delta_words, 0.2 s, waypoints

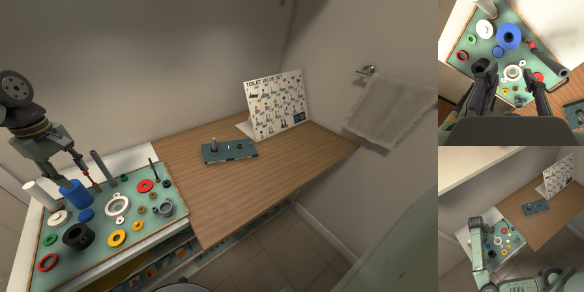R -415 365 312, 1 100 1, 27 -1 96, 48. Base. Camera 1342, 0 64 76, 100 0 0

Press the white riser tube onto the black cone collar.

R left 52 up 10 near 15 tipnear 1 cw 1
